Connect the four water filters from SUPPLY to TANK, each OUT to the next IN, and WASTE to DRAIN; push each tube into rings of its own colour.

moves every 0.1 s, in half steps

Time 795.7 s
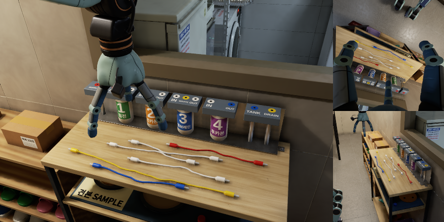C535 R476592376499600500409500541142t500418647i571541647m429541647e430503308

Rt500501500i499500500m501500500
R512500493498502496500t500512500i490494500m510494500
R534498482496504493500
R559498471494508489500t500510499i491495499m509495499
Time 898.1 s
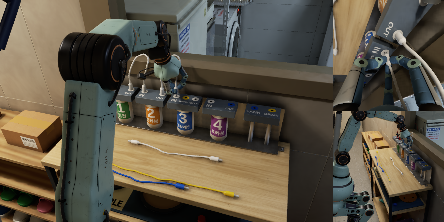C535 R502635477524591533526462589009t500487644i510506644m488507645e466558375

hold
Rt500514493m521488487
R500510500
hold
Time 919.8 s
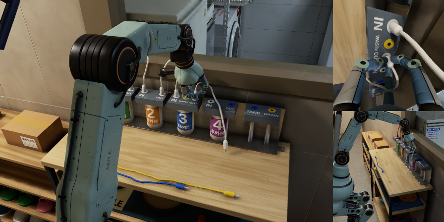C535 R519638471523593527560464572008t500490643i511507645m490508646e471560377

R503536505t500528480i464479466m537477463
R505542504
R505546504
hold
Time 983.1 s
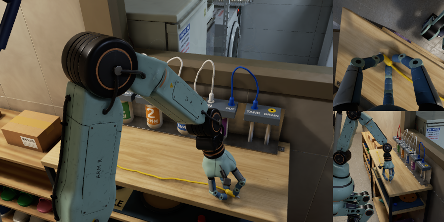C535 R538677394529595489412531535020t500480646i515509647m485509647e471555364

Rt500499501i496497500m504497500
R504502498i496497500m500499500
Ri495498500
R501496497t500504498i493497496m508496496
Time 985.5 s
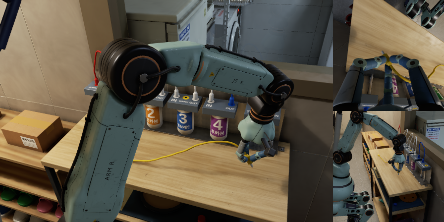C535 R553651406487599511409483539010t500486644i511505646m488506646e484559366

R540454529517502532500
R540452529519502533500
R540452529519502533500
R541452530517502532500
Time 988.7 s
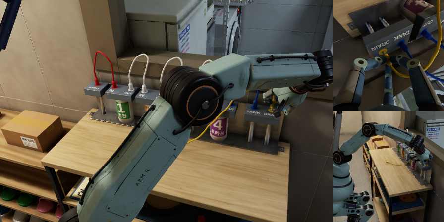C535 R581635449487577563461438568010t500487644i510506646m488507646e510579373

R500518500t500510495i472492482
R500522500
R500520500
Rt500508496m530487478
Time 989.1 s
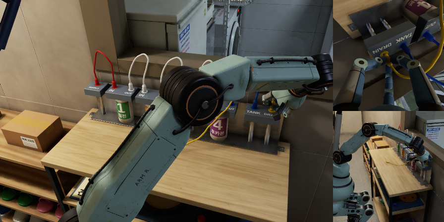C535 R581637448487576563461438568010t500488643i510508646m488508646e510579374

hold
hold
R501508502t500504498i485495492m517493491
R501506502496502502500t500500501i499500500m501500500
R501504502492508502500t500498500i502501500m498501500
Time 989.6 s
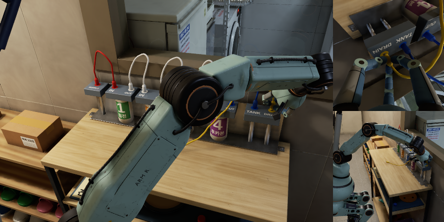C535 R581637448488577562462439569013t500488644i511509646m486510647e510579374

R499504503488514502500t500497500i502501500m498501500
R498502505484520504500
R498498505480524504500
R498496505478524505500
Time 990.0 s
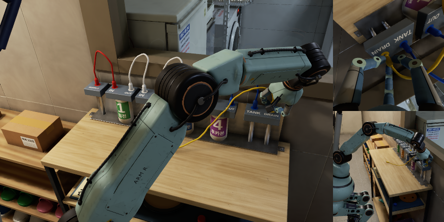C535 R581637449494585552475448582017t500485644i513509646m485510647e508578375

R498496505476526506500
R500498504476526506500
R498498505478526505500
R499498503482522505500
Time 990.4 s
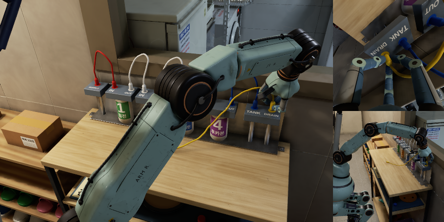C535 R581637450499593538494462592017t500484644i513509646m485510647e508580379

R499498503488516504500
R501500502494508501500
hold
hold
hold
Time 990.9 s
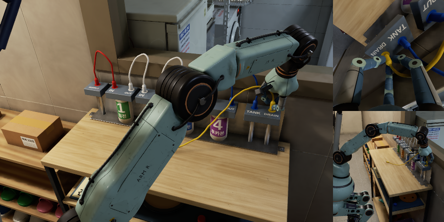C535 R581637450500594534499466594017t500484644i513509646m485510647e508581381

hold
Rt500494503i497497501m504496500
R498500501
Ri497497500m505496500
Rt500514494i482489488m518489489
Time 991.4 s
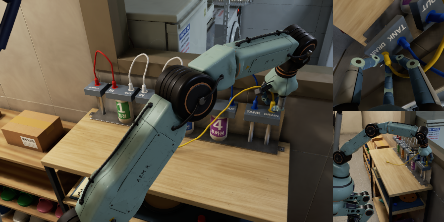C535 R581637450500594534499466594015t500479646i511507647m489506647e508581381

Rt500530483i467480471m532481471
Rt500536474i460477455m540478455
Rt500534475i461477457m538478457
Rt500533476m538478458
R500498500
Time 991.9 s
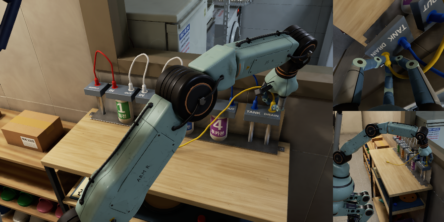C535 R581637450500594534499466594007t500485644i508506645m492505645e508581381

hold
hold
R500500500
hold
R500504500
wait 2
R501510502t500531478i463477459m537478460
R501516502t500531479i464477461m536478461
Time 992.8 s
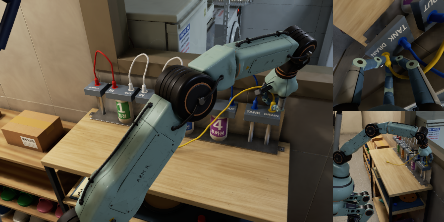C535 R581637450500594534499466594007t500485644i508507645m492506645e508581381

R501524502t500530480i464477462m535478463
R501530502t500529481i465477464m535478464
R502534504i465477464
R502540504m534478465
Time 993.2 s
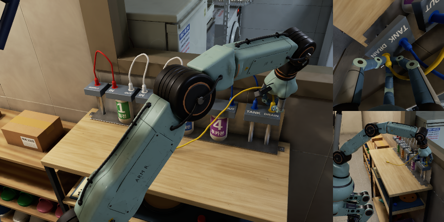C535 R581638450501594535499465594007t500486643i508508645m492507645e508581380

R502544504t500528482
R499540503i466476465
R500540504
hold
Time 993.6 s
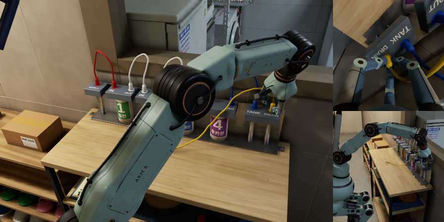C535 R581640449501594535499465594008t500489642i506511645m493510645e507581380

Rt500525484
hold
R501532506
R500520504
R500508504
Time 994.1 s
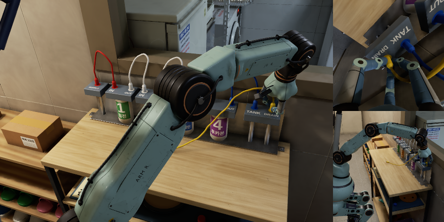C535 R581640449501594534499466594008t500489641i505511645m493510645e508581381

R500498504
R499492503
R499492503
hold
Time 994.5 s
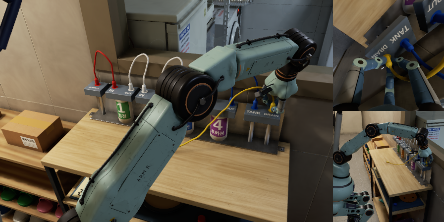C535 R581639449500594533499467594008t500487643i506510645m493509645e508581381

hold
R499498503t500524485i470478469m530478470
R499500503t500512494i484486485m516487486
Rt500497502i503498498m497498499
Rt500492504i511503501m489502502
R499496503t500492504i512503502m488502502
R500494500t500493503i512502502m490502502
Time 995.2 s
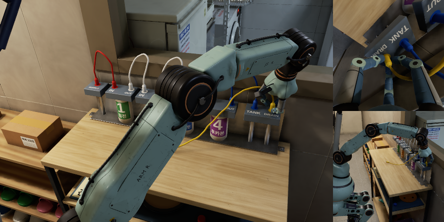C535 R581639450500594534499466594021t500480646i514511646m485510646e508581381

R497486495t500497501i509500501m497501500
R494476485t500500499
R488468468498502501500i503499500
R483468450496506502500t500501500i499499500
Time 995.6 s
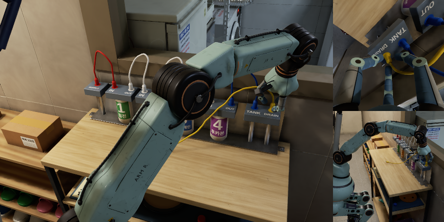C535 R579634446500594534500466594029t500478646i523511647m481511646e506578379

R474480430494512501500i496499500
R464500419489520501500
R447510426486526503500
R433516445485528506500
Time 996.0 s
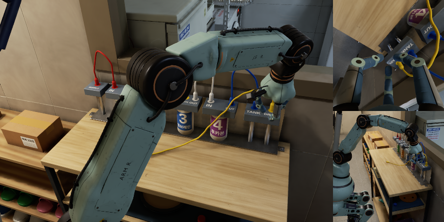C535 R573632432503596529511471595027t500479647i519510647m481511646e493566371

R421520469487530509500
R412524492487530509500
R408526505485530510500
R405524514486530512500
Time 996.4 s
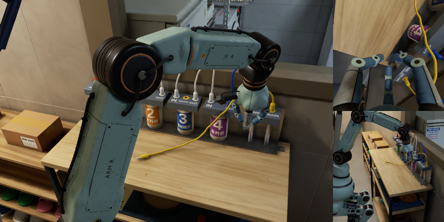C535 R553638426502599517537484592027t500479647i519510647m481511646e480559368

R406524515489530513500
R407524513488530511500
R407524513488530511500
R408524514489530513500
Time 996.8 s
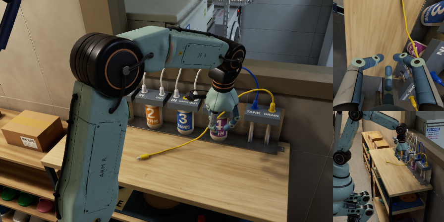C535 R532643429497600507557495582027t500479647i519510647m481511646e473556367

R406526515489532513500
R406524515488530511500
R405524514488530511500
R407526513489530513500
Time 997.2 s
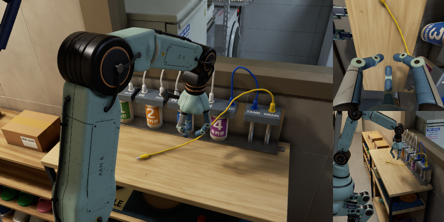C535 R510649432490600499575508566027t500479647i519510647m481511646e469555366

R408526514489530513500
R406526515489532513500
R407526513489532513500
R412528513489530513500
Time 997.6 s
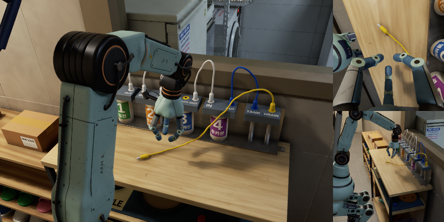C535 R489654434481598494587520545027t500479647i519510647m481511646e467556368

R424540515490530512500
R442550519492528511500
R473552517494520510500
R495548512497512508500
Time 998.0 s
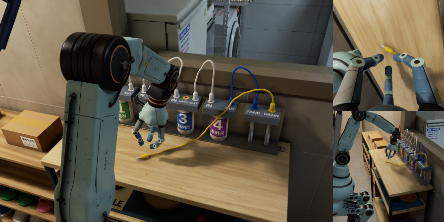C535 R477663437473596491592528527027t500479647i519510647m481511646e468558374

R505534509500508504500
R505516504
hold
R500500500
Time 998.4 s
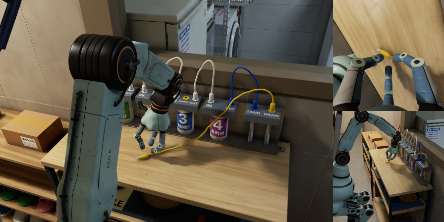C535 R477669439470595492592531523027t500479647i519510647m481511646e470560377

hold
hold
hold
R489516497501488502500
R483532493501480502500
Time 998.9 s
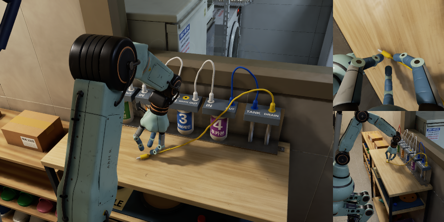C535 R476670439470595491591531526027t500479647i519510647m481511646e470561378

R486532494500486500500
R494524497
R497516499
R500512500
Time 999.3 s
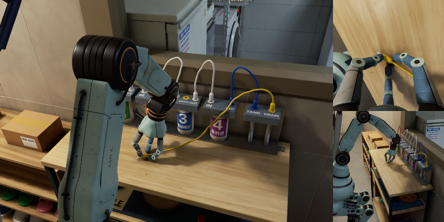C535 R474676438471595490590531532027t500479647i519510647m481511646e470562380

R500508500
R500508500
R497506499
R494506497
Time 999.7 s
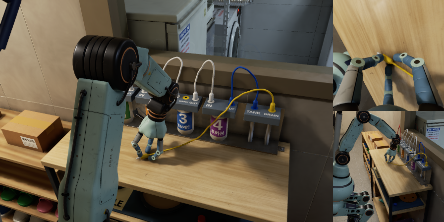C535 R474676438470595490589531532026t500479646i519510647m481511646e470562381

R492506497
R494506497
R496506497
hold
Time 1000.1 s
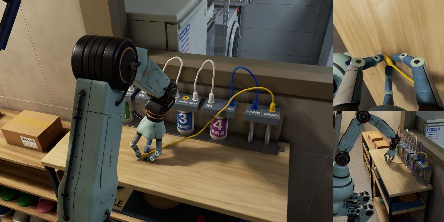C535 R473677437470595490589531532026t500479646i519510647m481511646e470562380

hold
Ri498500500
R497504499i495498500m504498500
R496504497
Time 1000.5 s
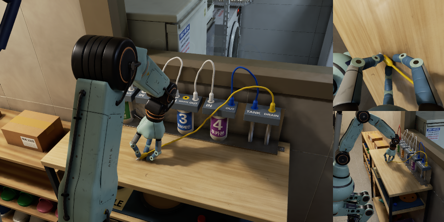C535 R473677437470595490589531532025t500479646i517510647m482510646e470562380

R496504497i495497500m504498500
R496504497i495497499m504498500
R497502499i495497499m504498500
R497500499t500500501i498499499m501499499
